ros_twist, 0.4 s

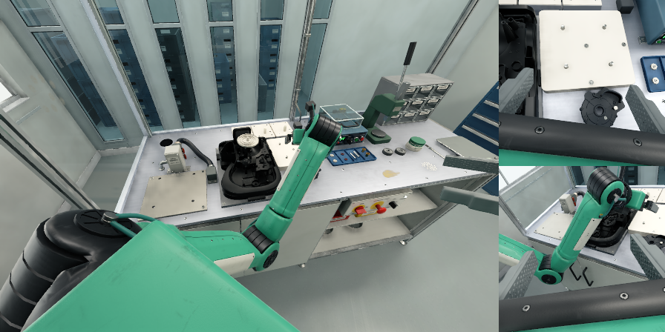R 489 -117 368, 11 95 -29, 98 -15 -11, 110. L 712 199 177, 61 38 -69, 52 -85 -1, 110. Camera 124 45 593, 60 41 -69, 56 -83 0

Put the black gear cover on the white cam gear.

right_twist: {linear: {x: -0.001, y: -0.001, z: 0.000}, angular: {x: 0.00, y: 0.00, z: 0.00}}
right_gripper: {position: 0.110}
left_twist: {linear: {x: 0.032, y: -0.135, z: -0.181}, angular: {x: 0.00, y: 0.00, z: 0.00}}
left_gripper: {position: 0.110}
